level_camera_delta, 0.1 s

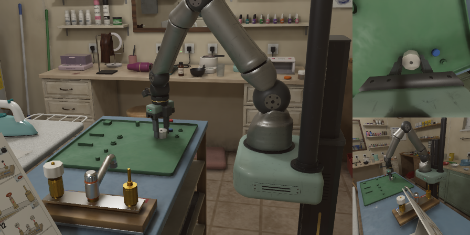R -72 515 1358, 0 100 0, 66 0 75, 45. Base. Camera 538, -1 32 95, 100 3 0

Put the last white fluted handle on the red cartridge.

R500485498500500500490 B500500500
